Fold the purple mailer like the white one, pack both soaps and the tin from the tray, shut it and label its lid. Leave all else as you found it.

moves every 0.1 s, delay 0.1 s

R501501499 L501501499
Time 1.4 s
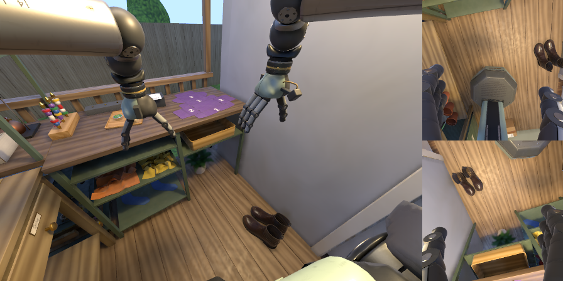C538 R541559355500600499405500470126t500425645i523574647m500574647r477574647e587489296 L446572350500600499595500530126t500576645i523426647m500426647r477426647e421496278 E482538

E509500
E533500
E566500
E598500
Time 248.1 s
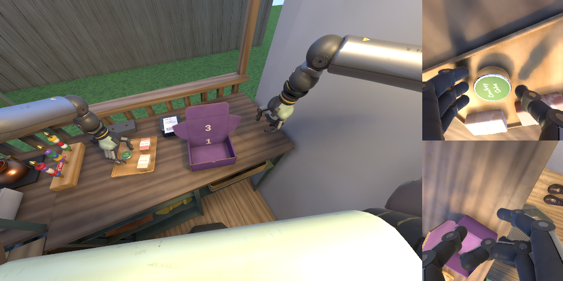C553 R558615361487599511572517433006t500455645i523515647m500479598r477514647e620535302 L387659350521597492532501595065t500541645i523459646m500459646r477459647e371554288 E493553

hold
Lt500490500i500503500m500508500r500510500
Lt500483500i500510501m500510501r500508502
Lt500483500i500506503m500510501r500508502
Lt500483500i500506503m500510501r500508502
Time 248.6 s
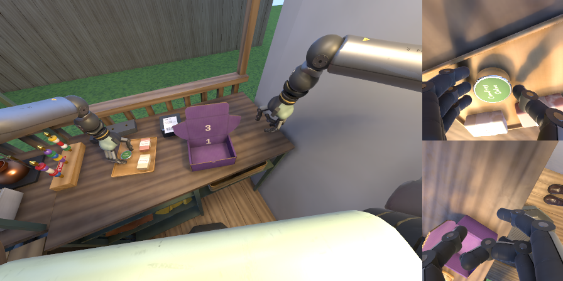C553 R558615361487599511572517433006t500455645i523515647m500479598r477514647e620535302 L387659350521597492532501595053t500535645i523462647m500464647r477465647e371554289 E493553

Lt500483499i500506503m500511500r500510501
Lt500482498i500507502m500513499r500511500
Li500508501m500515498r500512499
Li500507501m500517498r500513498
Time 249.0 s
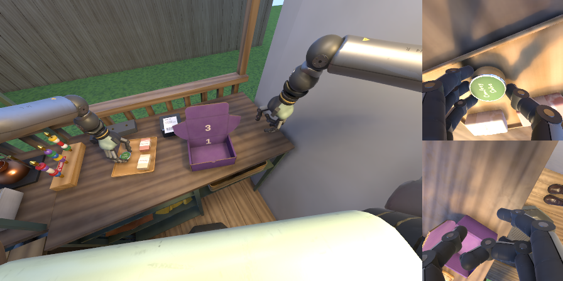C553 R558615361487599511572517433006t500455645i523515647m500479598r477514647e620535302 L387659350520598492532501595047t500526647i523465650m500461649r477472650e371554289 E493553

L501504500i500505500
Li500504500r501511498
hold
hold
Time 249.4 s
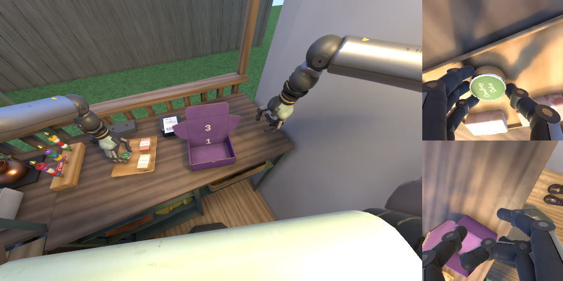C553 R558615361487599511572517433006t500455645i523515647m500479598r477514647e620535303 L387659350520598492532501595047t500526648i523465651m500462649r477474650e371554289 E493553

L502493502
L503480504
L502465503501499499500i500504500
L502456500e496474493
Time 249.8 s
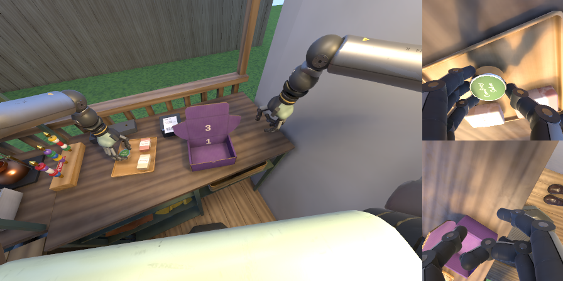C553 R558615361487599511572517433006t500455645i523515647m500479598r477514647e620535302 L388653351521598492532501595047t500526648i523467651m500462649r477474650e371552288 E493553

L508458497500496500500i500505501e496476492
L518466496500490500500e496481491
L532482494500482499500i500506501
L545494494500476499500
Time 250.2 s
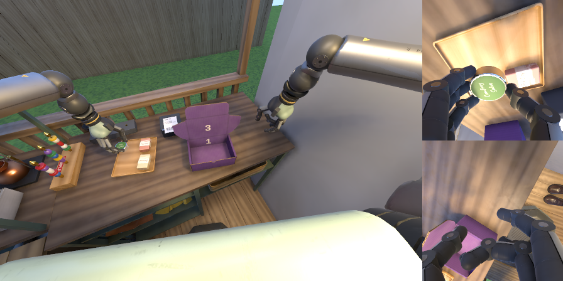C553 R558615361487599511572517433006t500455645i523515647m500479598r477514647e620535302 L393636351521598496521500598047t500526648i523468652m500462649r477474650e368543284 E493553

L551501493499472500500
L552500493500471500500
L552501493500471499500
L551501493500472499500e507501510
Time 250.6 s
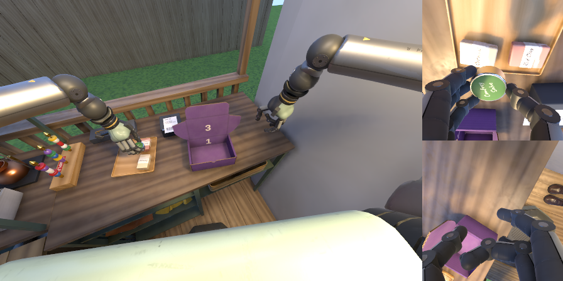C553 R558615361487599511572517433006t500455645i523515647m500479598r477514647e620535302 L415635348521598505480500598046t500527648i523469653m500463649r477474650e366546281 E493553

L552501492500472499500e511499515
L552500493500471499500e514499519
L551501493500471499500
L552501494500472500500
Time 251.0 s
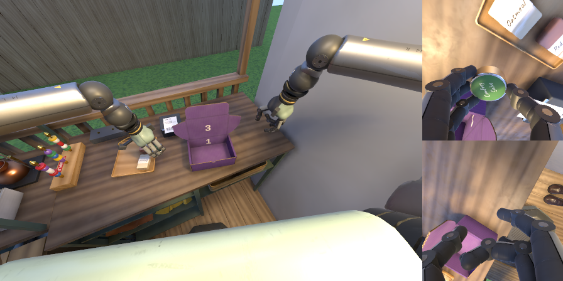C553 R558615361487599511572517433006t500455645i523515647m500479598r477514647e620535302 L437636345518597513441500581046t500527648i523469653m500463649r477474650e370547287 E493553

L552501499500472499500
L551501506500471499500
L549501511499471499500e550495537
L549501513499472499500e555487534
